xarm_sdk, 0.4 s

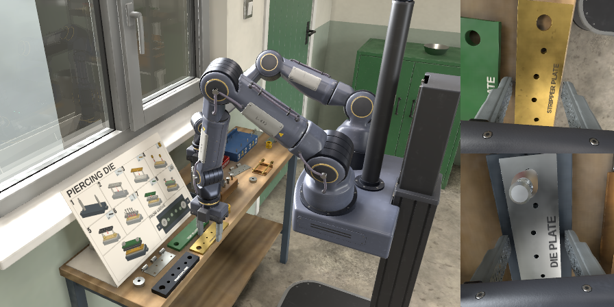R 564 -2 40, 0 0 -100, -100 1 0, 61. L 394 250 14, 0 0 -100, -100 1 0, 55. Base. Camera -135 1178 862, 39 -79 -46, -89 -45 1
right.set_servo_cartesian([563.9, -1.9, 40.0, -179.9, 0.0, -90.8])
right.set_gripper_position(470)
left.set_servo_cartesian([394.0, 249.9, 13.7, 179.9, -0.1, -90.6])
left.set_gripper_position(428)
base.move(0.0, 0.0, 0.0)

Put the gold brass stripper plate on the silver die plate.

left.set_servo_cartesian([393.4, 249.2, 14.2, 180.1, 0.0, -90.5])
left.set_gripper_position(119)
